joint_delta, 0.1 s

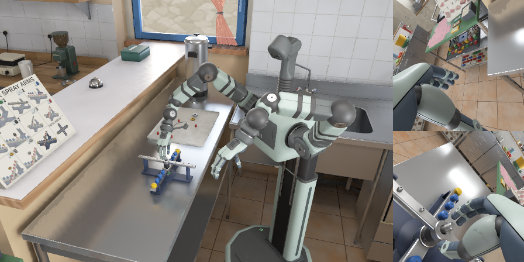R joints 135 6 -25 100 -49 -11 -43, 531 -235 122, 0 4 -100, 71 70 3, 36, tips 13 15 104, 20 64 106, 5 64 106, -9 34 55. L joints 167 39 38 103 60 -24 -33, 494 268 354, 0 0 -100, -100 0 0, 81, tips 13 10 103, 18 -89 104, 3 -89 105, -11 -90 102. Torso joints 730. Base. Camera 975 1039 1005, -38 -79 -49, -90 43 0

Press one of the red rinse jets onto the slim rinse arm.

R554493459539503500538491t500505500i500494500m500494500r500500500
